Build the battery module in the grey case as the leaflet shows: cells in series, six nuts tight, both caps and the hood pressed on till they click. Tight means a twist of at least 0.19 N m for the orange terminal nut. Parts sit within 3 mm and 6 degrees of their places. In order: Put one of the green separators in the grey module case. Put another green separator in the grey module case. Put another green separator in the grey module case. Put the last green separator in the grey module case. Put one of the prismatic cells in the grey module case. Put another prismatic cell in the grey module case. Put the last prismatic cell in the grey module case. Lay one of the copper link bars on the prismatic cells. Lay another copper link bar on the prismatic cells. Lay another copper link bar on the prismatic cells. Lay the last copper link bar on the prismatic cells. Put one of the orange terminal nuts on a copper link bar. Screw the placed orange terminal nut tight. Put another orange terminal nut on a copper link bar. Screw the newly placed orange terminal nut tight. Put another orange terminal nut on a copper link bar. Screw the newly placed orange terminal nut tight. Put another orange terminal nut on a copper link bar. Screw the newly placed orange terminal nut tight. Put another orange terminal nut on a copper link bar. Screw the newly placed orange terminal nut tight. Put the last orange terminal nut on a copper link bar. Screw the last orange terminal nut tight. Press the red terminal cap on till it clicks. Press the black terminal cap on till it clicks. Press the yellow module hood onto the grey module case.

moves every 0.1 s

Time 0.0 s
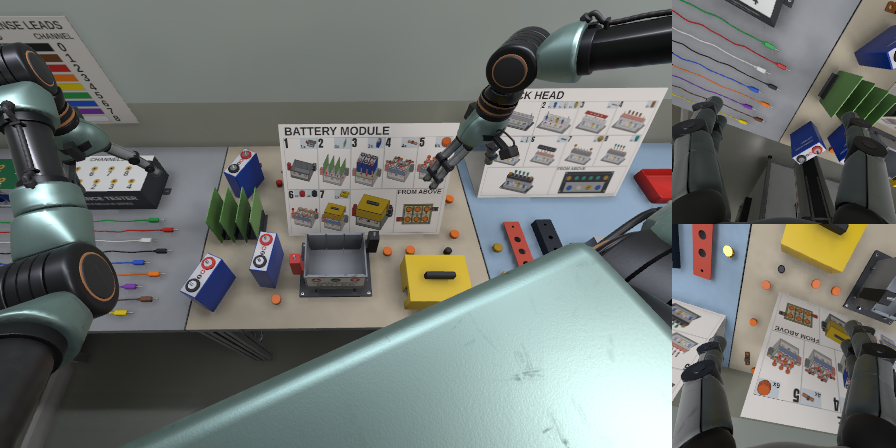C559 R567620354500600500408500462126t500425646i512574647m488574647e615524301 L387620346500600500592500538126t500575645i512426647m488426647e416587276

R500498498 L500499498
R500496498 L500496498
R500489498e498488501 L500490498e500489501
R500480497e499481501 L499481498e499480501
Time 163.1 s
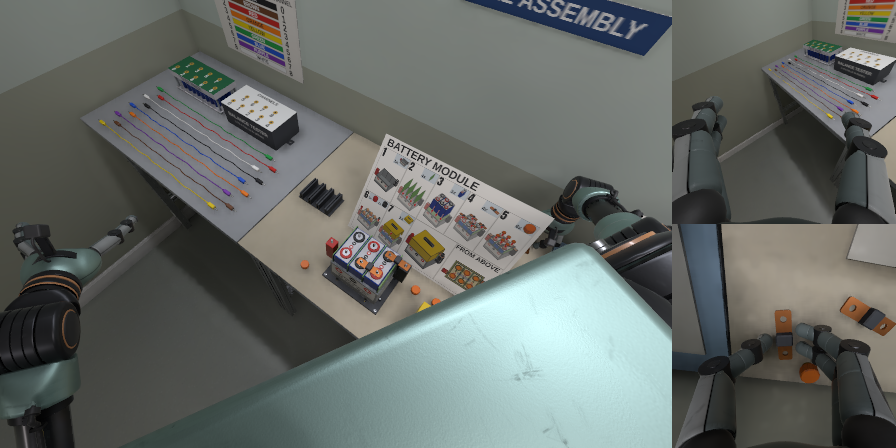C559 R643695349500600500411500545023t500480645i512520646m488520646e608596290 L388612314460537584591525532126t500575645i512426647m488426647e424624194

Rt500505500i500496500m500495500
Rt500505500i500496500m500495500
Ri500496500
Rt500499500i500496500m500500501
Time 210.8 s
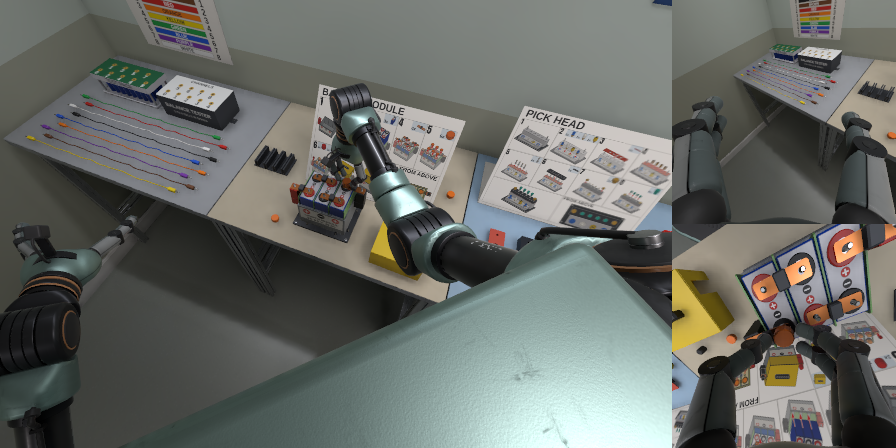C559 R508657378500600500420500560026t500478646i512520646m488521647e537610305 L389612313460537584591525532126t500575645i512426647m488426647e425624193

R501499500500441500500
R501499500500441500500
R500499499500441500500
R501499499500440500500
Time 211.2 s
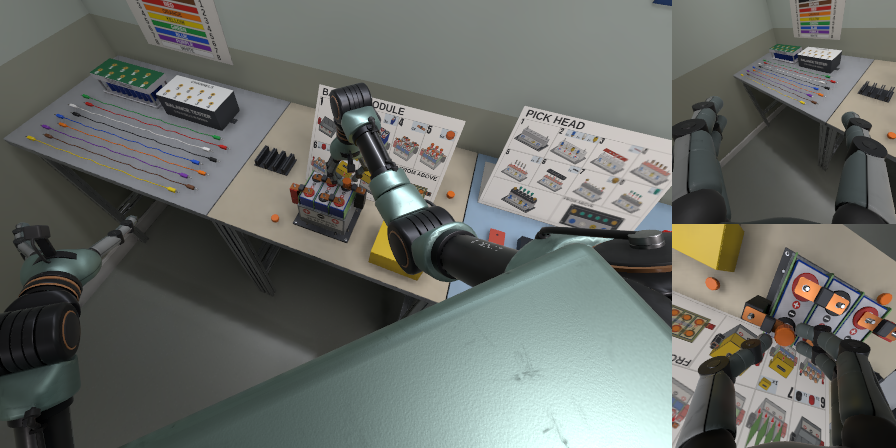C559 R508657379500600500402500480026t500478646i512520646m488521647e537610305 L389612313460537584591525532126t500575645i512426647m488426647e425624193

R500499499500441500500
R500500500500440500500
R500501500500441501500
R500501499500441501500t500505500i500496500m500494499
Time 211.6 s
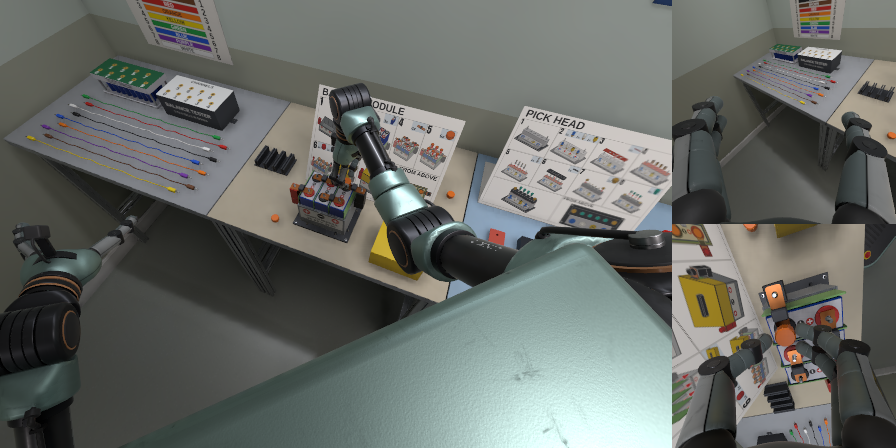C559 R508657379500600500451500413026t500478646i512520646m488521647e537610306 L389612313460537584591525532126t500575645i512426647m488426647e425624193

R500500499500442500500
R500500499500452500500t500505500m500494500
R500499499500473500500t500505500i500496500m500495500
R501499499t500502500i500499500m500499500
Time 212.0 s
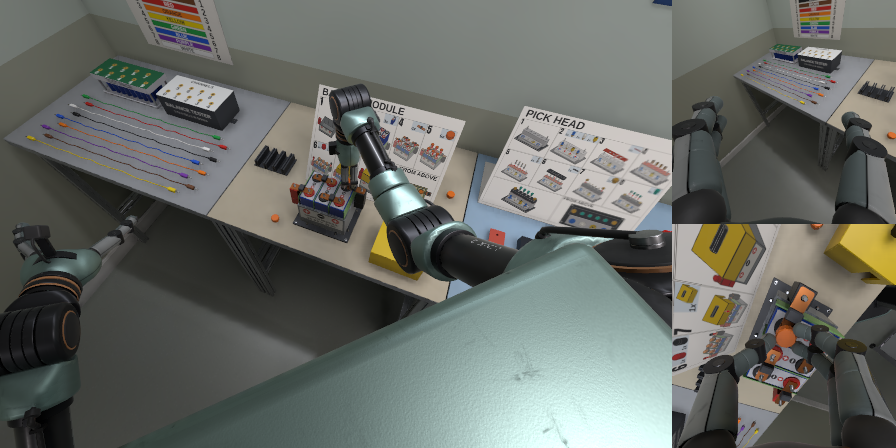C559 R507658379500600500514500401017t500483646i512518647m488515647e536610306 L389612313460537584591525532126t500575645i512426647m488426647e425624193

Rt500505498i500496499m500497499
Rt500508496i500493497m500495497
Rt500509496i500492497m500493497
Rt500510496i500491497m500492497
R502500499m500493498
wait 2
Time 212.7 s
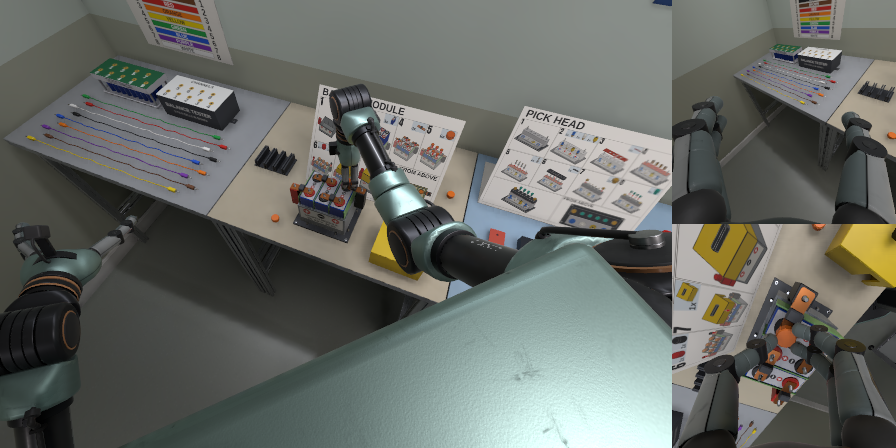C559 R508658379500600500514500401014t500484645i512517646m488514646e537610306 L389612313460537584591525532126t500575645i512426647m488426647e425624193

R502500499500523500500
R502500499500547500500
R503500499500558500500
R502500498500560500500
